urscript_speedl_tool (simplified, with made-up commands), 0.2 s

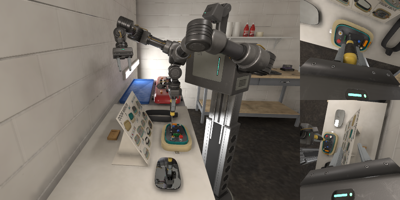R -140 186 996, 17 85 -50, -95 0 -32, 46. L 132 400 942, 0 100 -1, -1 1 100, 29. Base. Camera 625, 0 35 94, 100 0 0

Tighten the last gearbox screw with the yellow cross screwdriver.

right: speedl(in_tool([0.000, 0.000, 0.000, 0.00, 0.00, 0.00]), a=5)
right: rq_move(148)
left: speedl(in_tool([0.002, -0.002, 0.001, 0.00, 0.01, -2.14]), a=5)
left: rq_move(255)
set_base([0.000, 0.000, 0.00])
